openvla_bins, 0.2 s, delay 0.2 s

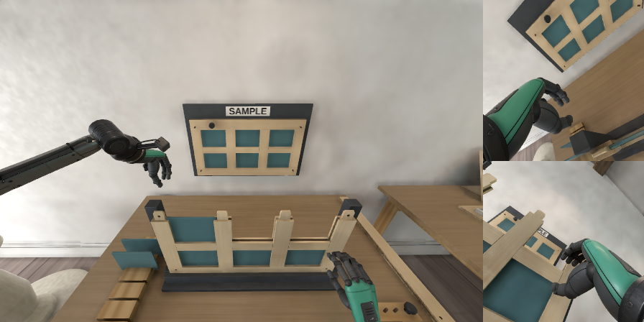R 277 322 496, -12 -23 97, -7 -97 -24, 51, tips 15 13 125, 21 80 125, 4 80 125, -13 80 122, -27 82 109. L -262 62 536, 2 86 51, -3 51 -86, 26, tips 15 -27 124, 24 -67 125, 7 -68 126, -10 -40 66, -21 -39 59. Base. Head 0 28. Camera 1492, 0 -88 -48

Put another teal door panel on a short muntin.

128 128 128 128 128 128 137 128 128 128 128 128 128 128 128 128 128 128 128 128 128 128 96 143 132 126 127 127 68 128 128 128 128 128 128 128 128 128 128 128 128 128 128 128 128 128 128 128 128
